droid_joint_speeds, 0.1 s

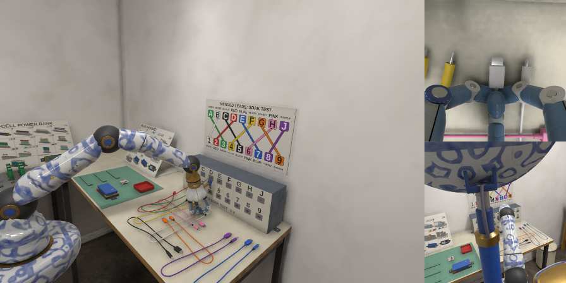R joints 22 48 -1 70 5 50 93, 648 -224 2, 22 -2 -98, -47 -88 -9, 2, tips 0 -9 134, 8 7 134, 7 -3 123. Torso joints 426. Base. Camera 25 -870 561, 70 67 -24, 70 -71 6

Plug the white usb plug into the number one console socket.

[0.00, -0.01, 0.00, 0.02, 0.00, -0.01, 0.00, 1.00, 0.000, 0.001, -0.010, -0.011, -0.008, -0.021, 0.030, -0.016, -0.013, 0.000, 0.000, 0.000, 0.00]
